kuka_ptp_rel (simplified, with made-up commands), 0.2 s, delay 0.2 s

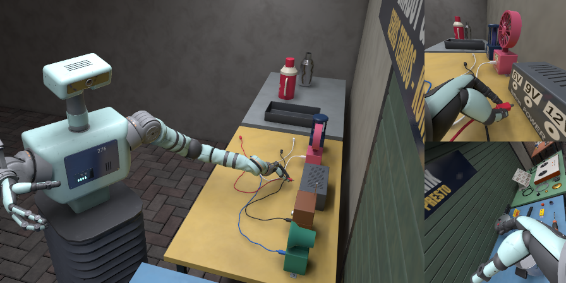R joints 20 109 18 129 -121 51 -40, 455 -252 530, 63 77 -12, 72 -63 -27, 81, tips 13 -10 103, 18 89 104, 3 90 105. L joints -5 48 23 71 11 -61 148, 320 797 41, 63 43 -65, 56 -83 0, 5, tips 14 -25 104, 14 -46 106, 6 -38 53. Torso joints 284. Base. Camera 1150 -419 1033, -65 58 -49, 67 75 1

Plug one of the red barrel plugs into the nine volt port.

L: PTP_REL {A1 0.66, A2 0.28, A3 -0.18, A4 -0.76, A5 0.04, A6 0.17, A7 -0.25}
L: GRIP(0.0)
